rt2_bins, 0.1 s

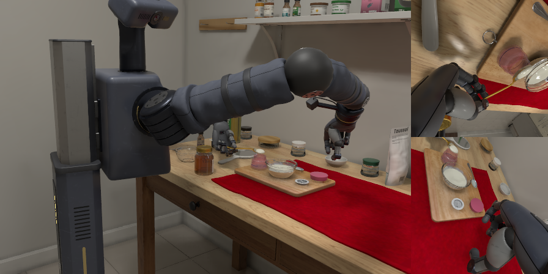R 573 -223 907, 0 0 -100, 47 88 0, 34, tips 16 13 110, 15 81 110, 6 44 74, -10 40 66, -22 39 60. L 454 142 852, -18 -97 -15, -7 -14 99, 0, tips 16 -38 124, 23 -49 123, 5 -49 122, -10 -40 66, -21 -39 60. Base. Camera -241 -1083 1230, 42 88 -23, 90 -43 2

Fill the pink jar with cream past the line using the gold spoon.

0 128 128 128 128 128 128 166 128 128 128 128 128 128 128 128 128 128 128 128 128 128 128 129 130 132 150 130 120 254 128 128 128 128 128 128 128 128 128 128 128 128 128 128 128 128 128 128
